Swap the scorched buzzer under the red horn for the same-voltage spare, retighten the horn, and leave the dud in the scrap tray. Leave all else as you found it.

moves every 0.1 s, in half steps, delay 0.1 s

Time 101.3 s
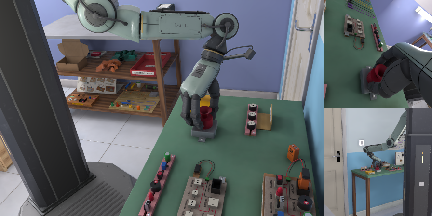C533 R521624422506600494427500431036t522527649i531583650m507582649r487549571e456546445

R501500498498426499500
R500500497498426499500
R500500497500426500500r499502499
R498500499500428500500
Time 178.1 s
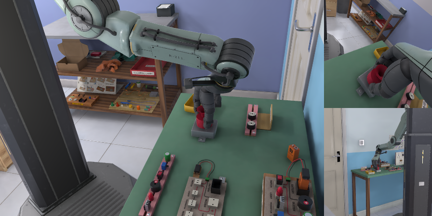C533 R522623421491600499488500599037t519528648i531583650m508584649r487549576e458542421

R500498500500522500500r500500497
R500500500500540500500r500501497
R500500500500558500500r500501497
R500500500500568500500t503529492i498484496m499487496r500501497
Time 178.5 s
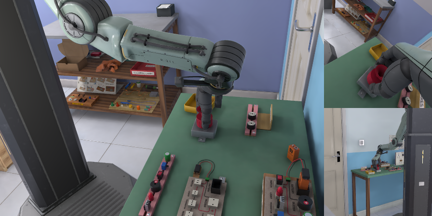C533 R522623421491600501511500599037t519527648i531583650m508584649r487549572e453545422

R500500500500572500500t504533489i498482495m499485494r500501497
R500500500498574499500t504537487i497480494m499483493r500501497
R500500500498574499500t505539486i497480494m500482493r500501498
R500500500501574498500m500483494r500501499
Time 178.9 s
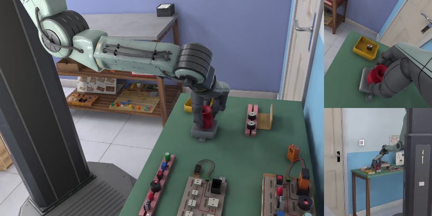C533 R522623421492600505562501578036t519528648i531583650m507584649r486551568e436554427

R500500500501574498500
R500500500498572499500
R500500500498566499500
R500500500498562499500
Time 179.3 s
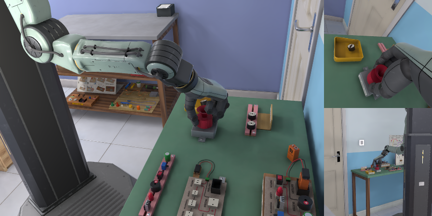C533 R521623421496600509592500540036t519528648i531583650m508584649r486551568e420560435

R500500500498556499500
R500500500500554500500
R500500500500552500500
R500500500498548499500
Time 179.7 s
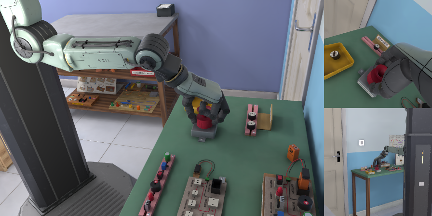C533 R521623421500600509600500491036t520528648i531583650m508584649r486551568e410561440

R500500500500548500500
R500500500500548500500
R500500500500548500500
R500500500500548500500
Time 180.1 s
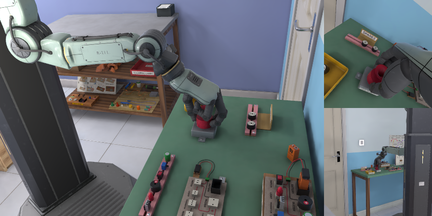C533 R521623421504600508590500456036t520528648i531583650m508584649r486551568e406561442

R500500500500550500500
R500500500499552502500
R500500500499552502500
R500500500500556500500
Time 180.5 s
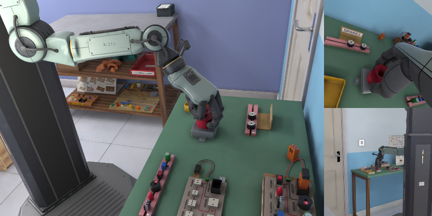C533 R521623422507600506567500426036t520528648i531583650m508584649r486551568e407561442

R500500500500562500500
R500500500502568501500
R500500500502572501500
R500500500500574503500
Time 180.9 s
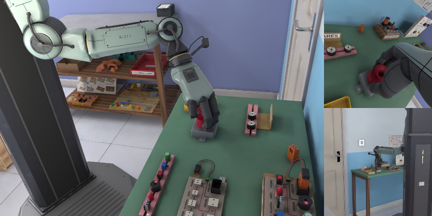C533 R522623422510600503524500403036t520528648i531583650m508584649r486551568e417560443

R499500502500574503500
R500500500500574503500
R500500500500576503500
R500500500502576501500
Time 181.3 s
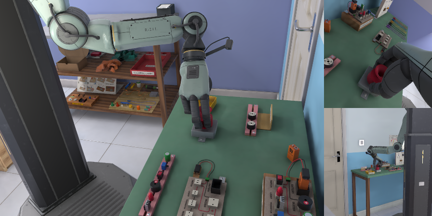C533 R522623422509600497469500405036t520528648i531583650m508584649r486551568e434556446

R500500500502576501500
R500500500503574502500
R500500500503574502500
R500500500503574502500
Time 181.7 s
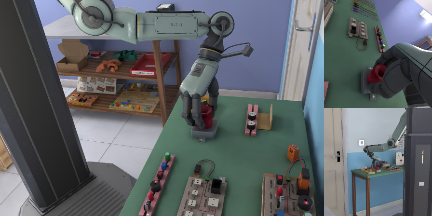C533 R522623422507599492422500437036t519528648i531583650m508584649r486551568e453548446

R500500500502570501500
R500500500502558501500
R499500502504542501500
R499500502504524501500
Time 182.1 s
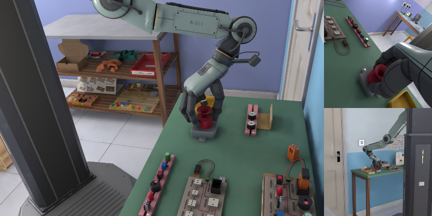C533 R522623422502599490402500479036t519528648i531583650m508584649r486551568e469537441

R499500502502510501500t504535488i497480494m500484494
Rt503528492i497484496m500487496r500501499
Rt502526492i498485496m500488496
Rt502528492i498484496m499487496
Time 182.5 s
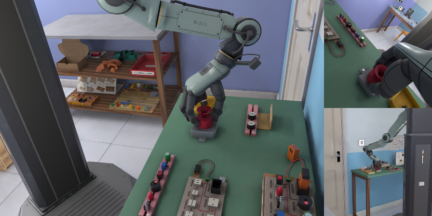C533 R522623422501600490401500487037t520528648i531583650m508584649r486552567e472534440

Rt501515497i499492498m500493498
Rt500501500i499500500m500499500r500499501
Rt500499500i500501500m500501500
R500500500m500501500
Ri500501500m500501500
Rt499500500m500501500
Rt500496500i499505500m500505500
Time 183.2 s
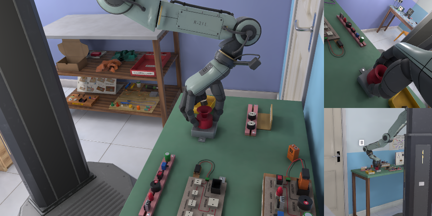C533 R522623422501600491401500487041t520525648i531585650m508586650r486551568e472534439

Rt499494500i499507500m500508500r500498505
Rm500506500r500497508
Rt500498500i500502500m500502500r500497508
R500500500500494500500t500501500m500499500r500499507
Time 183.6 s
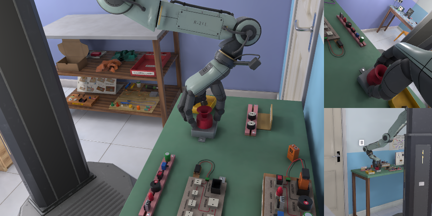C533 R522623422501600491401500487054t520520649i530592650m508593650r487549574e472534439

R500500500500484500500
R498500499500468500500m500499500
R498498499501450498500r500500501
R497500500500436500500r500500501
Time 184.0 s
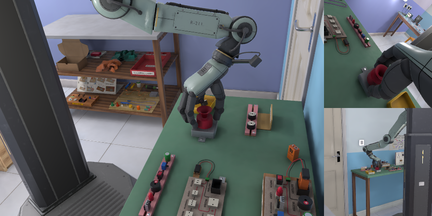C533 R522623421503600492405500469051t520521648i530591650m508591650r487548579e469537441

R497500500498430499500
R498500499498428499500
R498500499498426499500
R500502500498426499500
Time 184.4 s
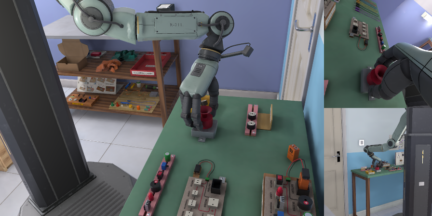C533 R522623422506600495434500425051t520521649i530591650m508591650r487548580e453548445

R500502500498426499500
R498500499498426499500
R498500499501426498500
R501502498501426498500
